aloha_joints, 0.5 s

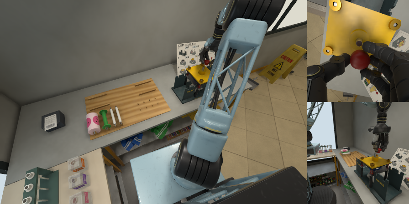R joints 40 37 2 81 -1 62 -57, 654 -479 302, -1 0 -100, 95 32 -1, 35, tips 0 -26 176, 30 17 176, 0 32 180, -30 17 176. Torso joints 546. Base. Head -19 53. Camera 10 178 889, 57 -20 -80, -33 -94 0
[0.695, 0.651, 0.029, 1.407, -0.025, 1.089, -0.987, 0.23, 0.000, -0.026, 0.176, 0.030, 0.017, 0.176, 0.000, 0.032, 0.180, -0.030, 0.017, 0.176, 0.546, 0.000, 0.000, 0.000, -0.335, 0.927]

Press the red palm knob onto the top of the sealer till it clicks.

[0.682, 0.619, 0.031, 1.482, -0.025, 1.046, -0.971, 0.14, 0.000, -0.014, 0.172, 0.030, 0.017, 0.176, 0.000, 0.012, 0.175, -0.030, 0.017, 0.176, 0.546, 0.000, 0.000, 0.000, -0.335, 0.927]
